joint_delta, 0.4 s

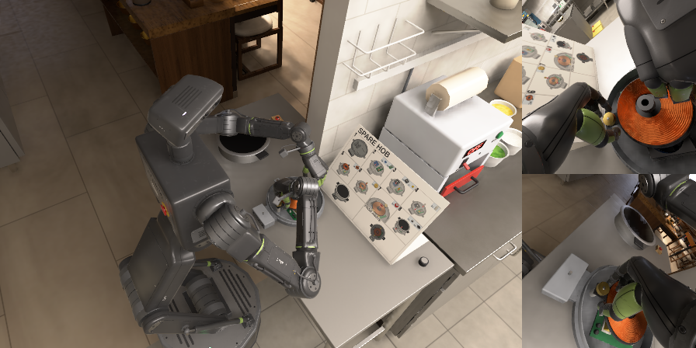R joints 32 31 -43 119 67 -83 -29, 348 -46 56, 1 0 -100, 1 100 0, 19, tips 15 21 124, 15 67 125, 6 43 74, -10 40 66, -22 39 60. L joints 57 16 -60 83 72 -69 -27, 491 -40 59, 0 0 -100, -17 99 0, 20, tips 15 -21 124, 15 -69 125, 7 -44 74, -10 -41 66, -21 -39 59. Torso joints 459. Base. Camera -174 -710 1205, 35 54 -76, 85 -52 2

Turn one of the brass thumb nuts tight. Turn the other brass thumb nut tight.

R492503497518492501513502t500499500i500505501m500500500r500500499l500500500 L505493503480505501486502t500500500i500498501m500500500r500500500l500500500 B500500500
